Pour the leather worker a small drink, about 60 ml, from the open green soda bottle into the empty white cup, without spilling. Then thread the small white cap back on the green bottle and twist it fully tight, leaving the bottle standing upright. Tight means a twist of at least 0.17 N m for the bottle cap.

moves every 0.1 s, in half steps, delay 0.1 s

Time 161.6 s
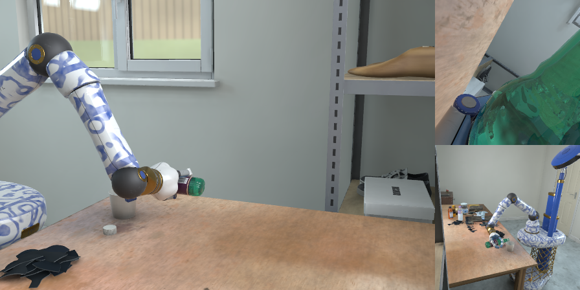C512 R478586548536524590505403524010t500501643i518511648m486509647e412505511

R500496502498500498500
R500494502498500496500
R498494500498500496500
hold
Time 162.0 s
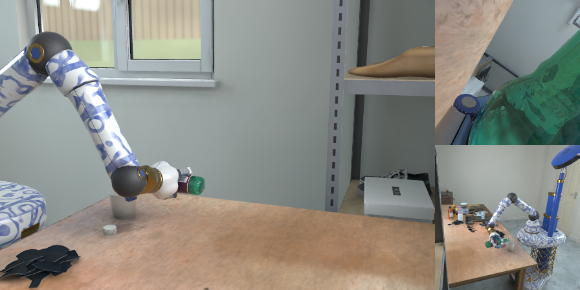C512 R478586548536524590503403525010t500501643i518511648m486509647e411504511

R500498500
hold
hold
hold
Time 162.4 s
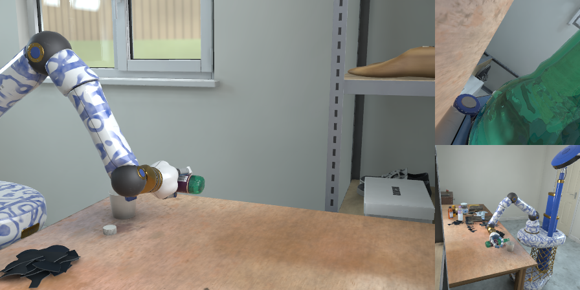C512 R478585548536524590503403525010t500501643i518511648m486509647e411504511

hold
hold
hold
hold
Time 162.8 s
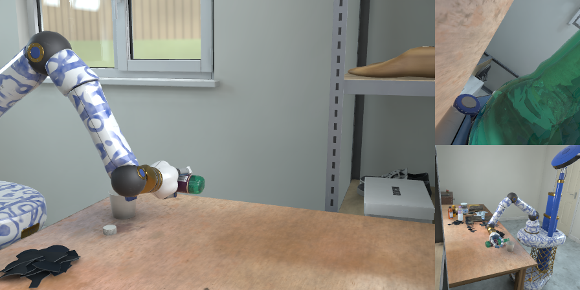C512 R478585548536524590503403525010t500502643i518511648m486509647e411504511

hold
R500498500503502508500
R500496500506504515500
R500494500509506523500
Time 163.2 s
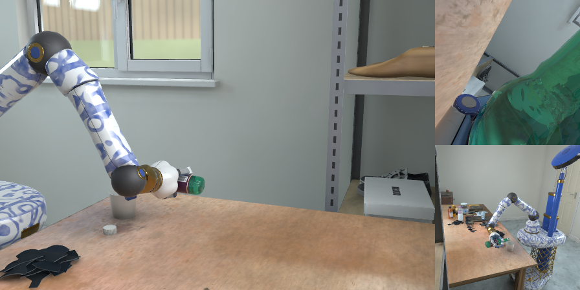C512 R478585548536524590509403522010t500502643i518511648m486509647e411504511

R500494500512508531500
R500492500512508533500
R500490500512510533500
R500486502514510533500
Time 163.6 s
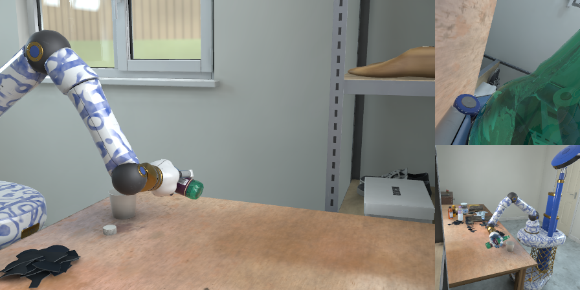C512 R478583548536524590536407510010t500502643i518511648m486509647e411503511

R502484504516510534500
R504482503516510532500
R504482503516510532500
R503482506516510532500
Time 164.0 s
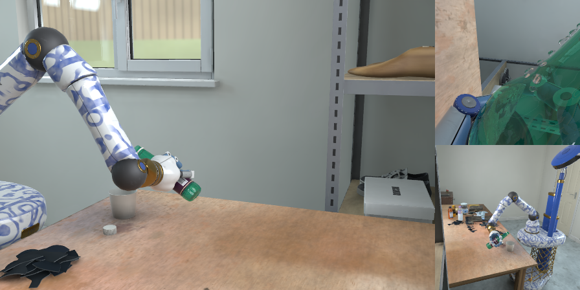C512 R479580549537522590556418497010t500502643i518511648m486509647e410502511

R503482506516510532500e497492508
R505482505516510532500e499494508
R505484505518510532500e498496504
R505488505518510530500
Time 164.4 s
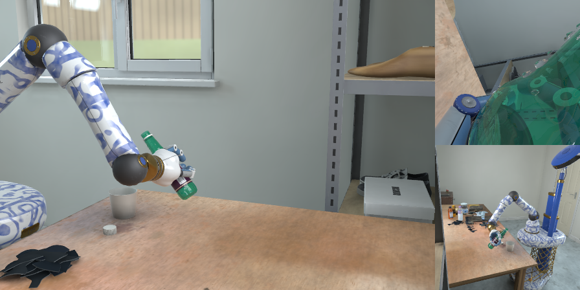C512 R480576550538519590574435482010t500502643i518511648m486509647e409500513

R505490507518510530500
R507492507520510532500
R507494507520508532500
R509498509520508530500
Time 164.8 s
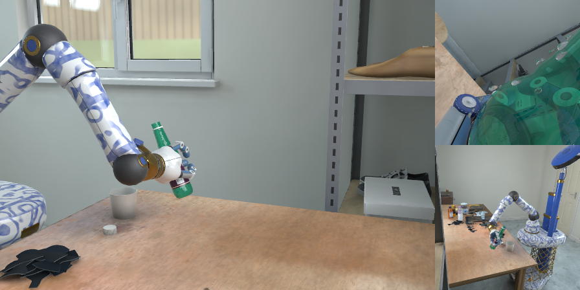C512 R482575552540514590587462468010t500502643i518511648m486509647e409501512

R509502511520510530500
R509510511522508530500
R507522509520508528500
R505544505512506519500
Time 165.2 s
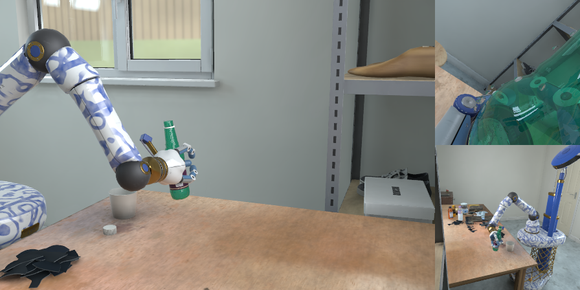C512 R484577554543510590590484459010t500502643i518511648m486509647e412504511

R500558504507502509500
R500550502
R500534500
R500516500
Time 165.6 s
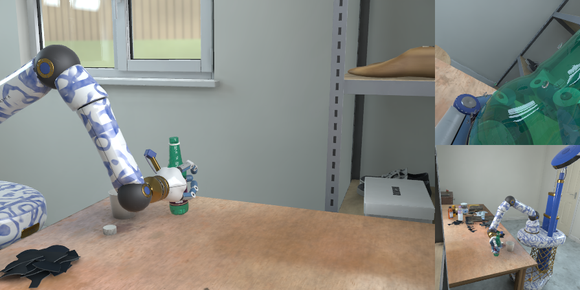C512 R484588555543508590590489458010t500502643i518511648m486509647e416513509

hold
hold
R498498498498500502500
Rt500488501i510506500m492504500
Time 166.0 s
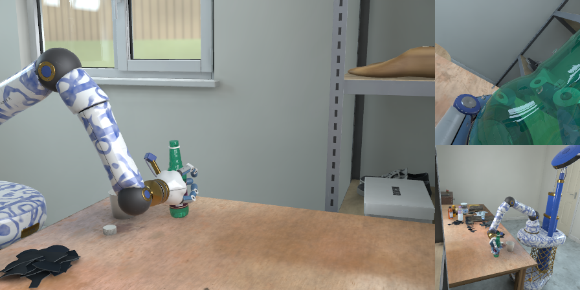C512 R484588554543509590590490458010t500502643i518511648m486509647e416513509

R500498500t500489499i514508502m488507501
Rt500482505i519511504m481511505
Rt500473508i519511503m481511504
Rt500473507i519511501m481511502
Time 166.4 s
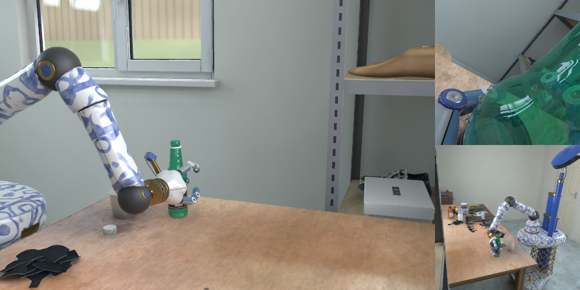C512 R484588554543509590590490458047t500483648i535521651m469519651e416513509

Rt500472504i520511499m480512500
Rt500475501i519511498m481511499
R500500500t500476499i515509497m482511498
Rt500481497m486508496
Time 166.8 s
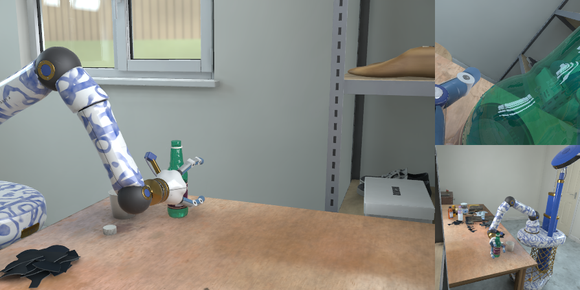C512 R484588554543509590590490458108t500446651i559535649m445533650e416513510

Rt500485497i505503498
Rt500489497i503501498m494502497
hold
Rt500496498
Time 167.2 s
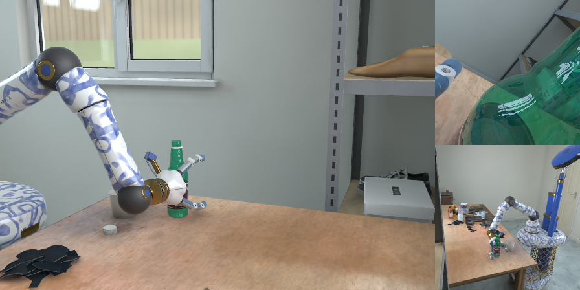C512 R484588554543509590590490458125t500433648i562536647m438536647e416513510

R498500498t500505499i500499500m501499500
R494496485502500500500t500512499i495496500m507496500e500500498
R490492465t500510500i491494500m510494500
R483486442i491495500m510495500
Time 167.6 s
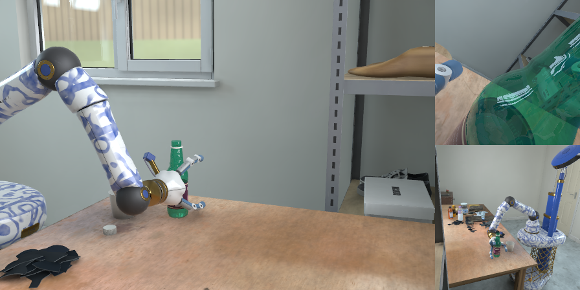C512 R483588551543509590590490458111t500442647i558533647m443533647e416512508

R474478421t500502500i491495500m510495500
R467462413494498501500i490495500m510494500
R466444418489496505500t500503500i490495500m510494500
R470420435477496513500t500505500i490495500m510494500e448424516
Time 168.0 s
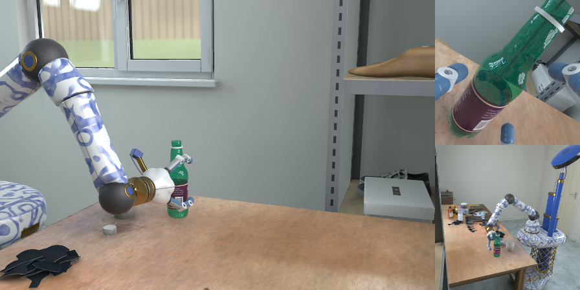C512 R475578531542516589591490459090t500445647i546527647m456525647e409505502

R477404457466494516500t500507500i490494500m510494500
R473418477457492511500t500507500i490494500m510494500
R464450486452488506500t500507500i490494500m510495500
R460490499453478498500t500510500i496497500m505498500
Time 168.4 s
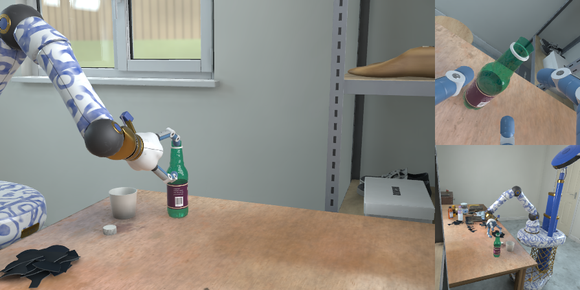C512 R469565526535543583593487467070t500452647i536521647m466520647e395487512

R457520509455470493500t500512500i495497500m504498500
R455538512459466491500t500503499i495497499m505497499
R455542512460462489500t500512497i480489494m518489494
R457542509462460488500t500504500i498499500m500499500
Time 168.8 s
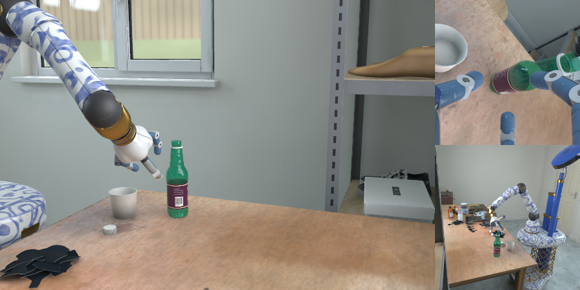C512 R459572528521566572596473496052t500461646i528516646m473516646e390483518

R458538505464458488500t500512498i490494497m510494497
R460534499466458488500t500499501i508505502m491505502
R461532497468458488500
R465528492469458490500m492505502
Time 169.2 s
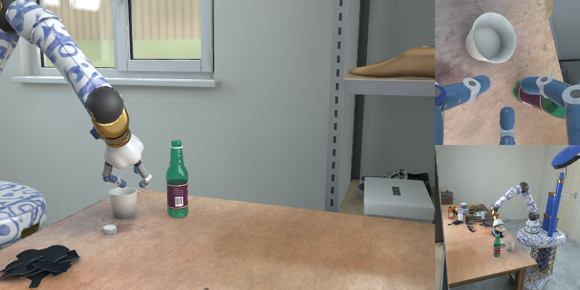C512 R450581528508581558589468533046t500467646i526516646m474515645e388480522

R469526490471456489500i504502501
R472522487472456487500
R472520487472454487500
R476516487472454489500
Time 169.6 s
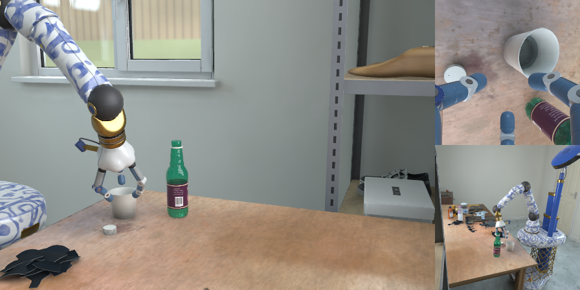C512 R443586524500591541568471567053t500466646i530517646m470517646e385478525

R480514486474454489500
R484512484474454489500e486492520
R484510484476454489500e486492520
R488508485477452491500
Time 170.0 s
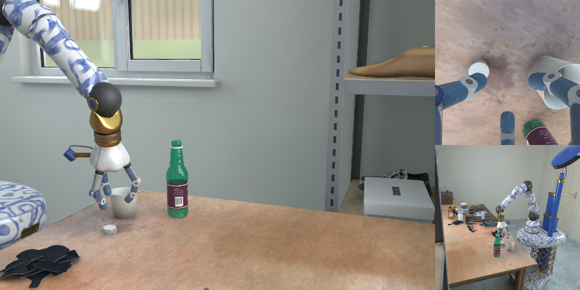C512 R439590521497597522538481590053t500466646i530517647m470517646e382476528

R490504483477452491500
R494502487479454491500
R497502488481456492500
R499500490483464494500
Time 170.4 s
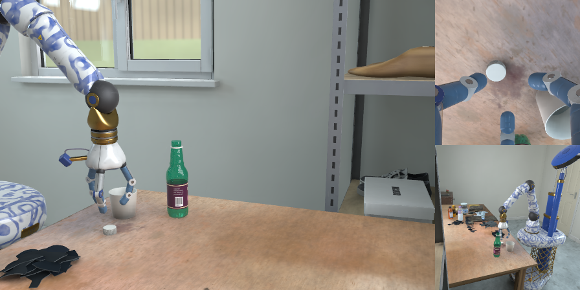C512 R437591517498600506503494600053t500466646i530517647m470517646e379475530

R499500494489474495500
R500500498494486499500
hold
hold
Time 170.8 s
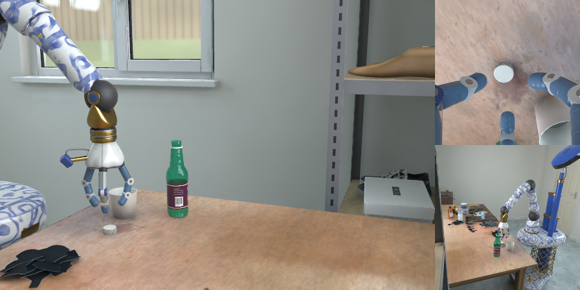C512 R437591516500600500490500600053t500466646i530517647m470517646e378474531

hold
R502512498
R502526498
R502540496
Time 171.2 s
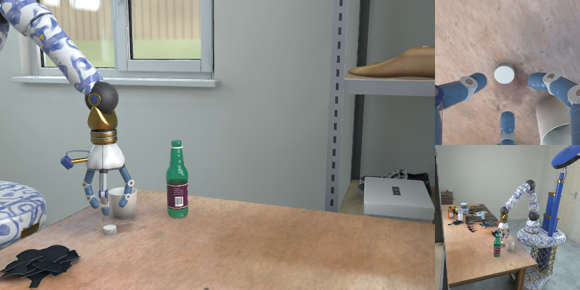C512 R438594516500600500490500600053t500466646i530517647m470517646e380475531

R502548496
R502542498
R500532498
R498524500
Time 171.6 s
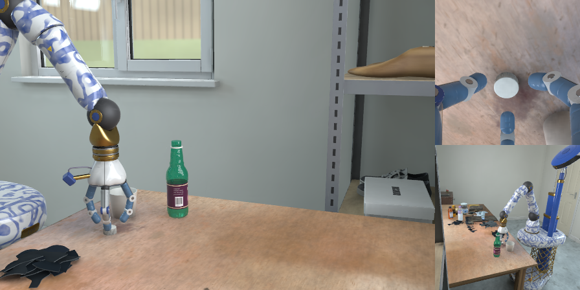C512 R438603515499600500490500600053t500466646i530517647m470517646e386479530

R500520500
R500512500
hold
hold
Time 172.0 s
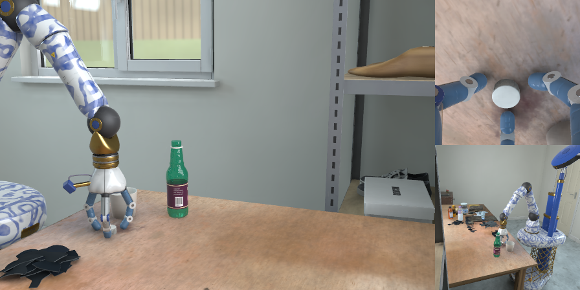C512 R438606515500600500490500600053t500466646i530517647m470517646e388480530

hold
Rt500504500i496497500m504498500
hold
Rt500504500m504498500
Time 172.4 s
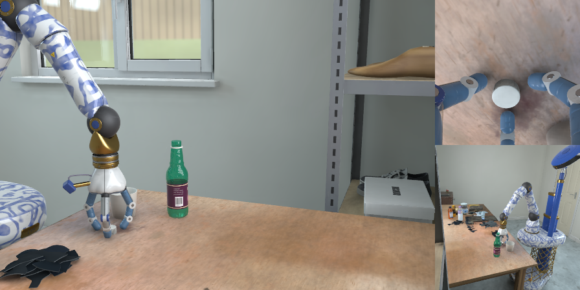C512 R438605515500600500490500600048t500468646i528516647m472516647e388480530

Rt500504500i496498500m504497500
Rt500504500i496498500m504497500
Rt500504500i496498500m504497500
Rt500504500i496498500m504498500
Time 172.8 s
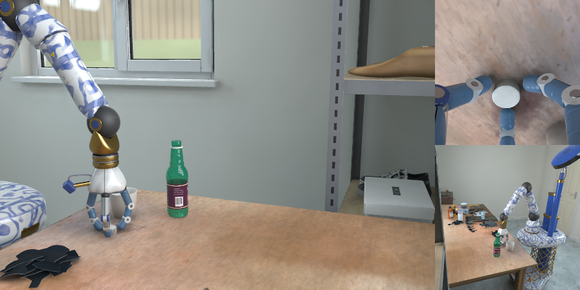C512 R438605515500600500490500600038t500473646i524513647m476513647e388480530

Rt500504500i496498500m504498500
Rt500504500i496498500m504498500
Rt500504500i496498500m504498500
Rt500504500i496498500m504498500
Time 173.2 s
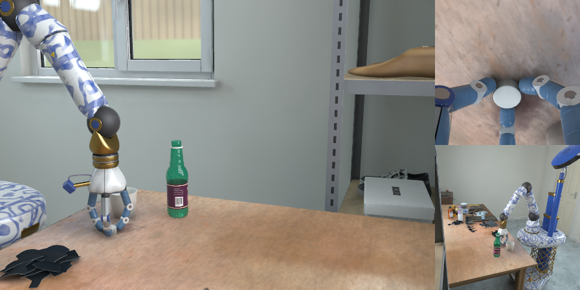C512 R438605515500600500490500600029t500477646i519511647m480511647e388480530

Rt500499500i496497500m500499500
Rt500507497i491494495m510494495
Rt500515493i481489489m519489489
Rt500519491i478488486m524487486
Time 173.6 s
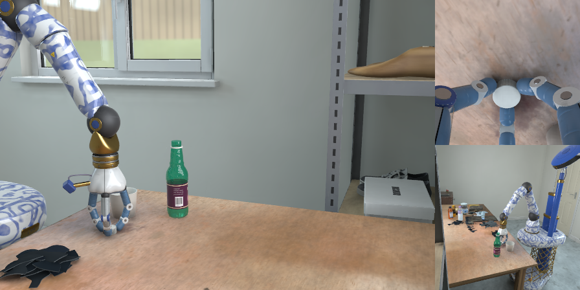C512 R438605515500600500490500600026t500478646i517509646m482510646e388480530

Rt500515493i483491490m519490490
Rt500514494i483491491
Rm518489490
hold
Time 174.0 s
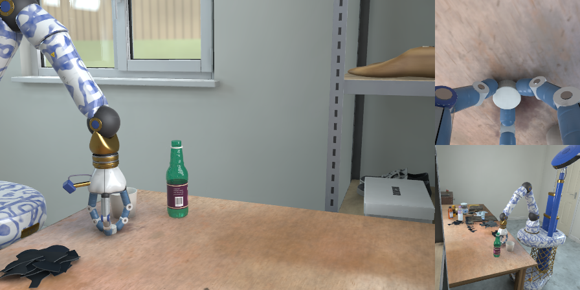C512 R438605515500600500490500600025t500479646i517509646m482511646e388480530

hold
R500482500
R502462502500498500500
R507438505500492500500
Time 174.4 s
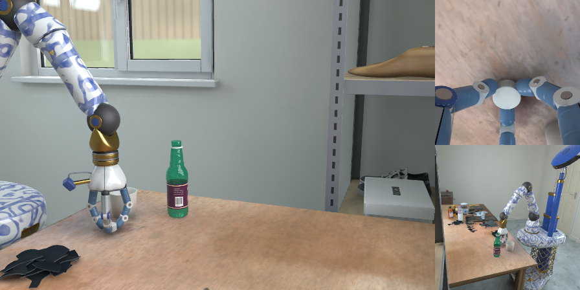C512 R438601515500600500490500599025t500479646i517509646m482510646e385478530

R513418510500488500500
R520406516500482500500t500516492i481490489m520487488
R524404517500478500500t500518491i478489487m523486486
R524402517500478502500t500520490i476488485m525485484
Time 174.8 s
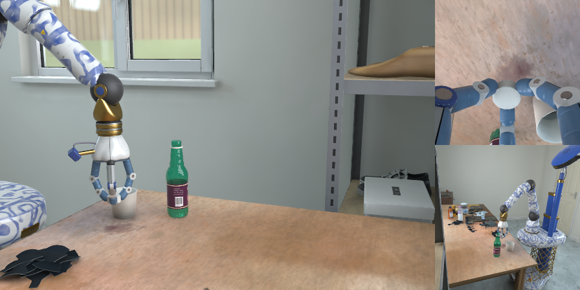C512 R442582518501600500477500597024t500479646i517509646m482510646e375473530

R524400519500478502500
R526402519500478500500
R529406521500476500500
R533416524500470502500
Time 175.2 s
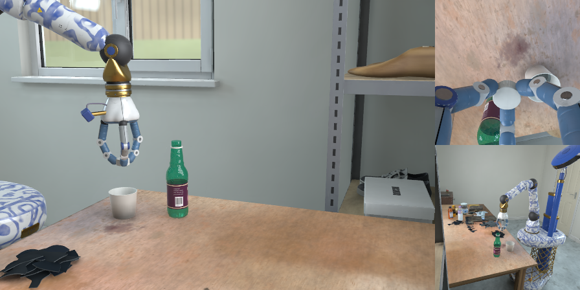C512 R448560522501600500461501592024t500480646i517509645m482510646e370472531

R540432529500464502500
R542450531502464500500e528510513
R542466531502464500500
R542478531500462500500
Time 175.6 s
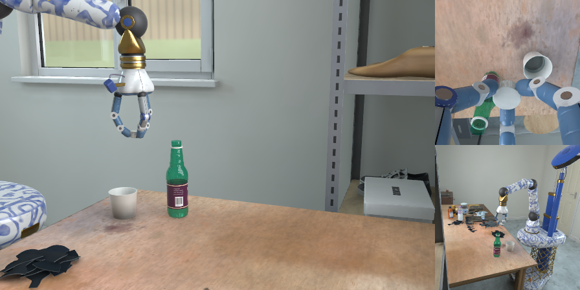C512 R456548529500600500438500578024t500480646i517509645m482510646e375474533

R542488529500462500500
R540494531500464500500
R540498531500464500500
R540502531500464498500
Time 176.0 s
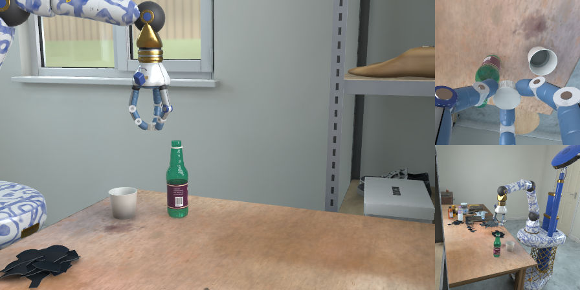C512 R465546535499600500418500558024t500480646i517509645m482510646e384478534

R540502529502464498500
R540502529502464500500
R538502528500466500500
R529502523500472498500
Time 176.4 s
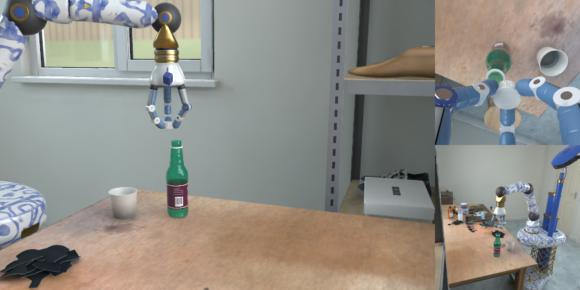C512 R474547542499600500406499534024t500480646i517509645m482510646e393483536

R520500516500480498500
R511500507
Rm525484484
hold
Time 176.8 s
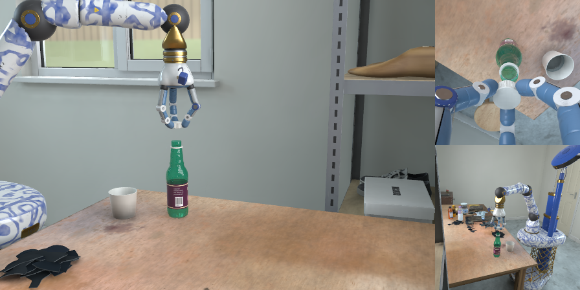C512 R477547544500600500403500525024t500480646i517509645m482510646e396485536

hold
R498516498
R495532495
R495534495
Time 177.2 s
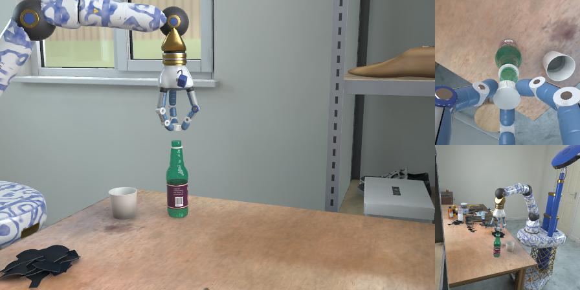C512 R476551543500600500403500525024t500480646i516509645m482510646e395485536

R498530496
R500520500
R500510500i476489486
R500506500
